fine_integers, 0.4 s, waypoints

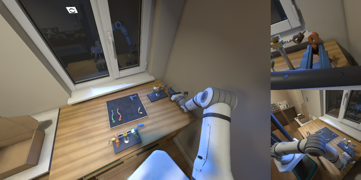R 610 479 909, 27 96 0, 94 -27 -22, 12. Base. Head 52 47. Camera -27 213 1547, 42 53 -73, 78 -62 0
61025,47894,90931,-14807,-8792,-12465,1181,0,0,0,9004,8224

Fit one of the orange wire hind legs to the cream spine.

61320,49591,90891,-14706,-8989,-12382,0,-11,1,0,8988,8225
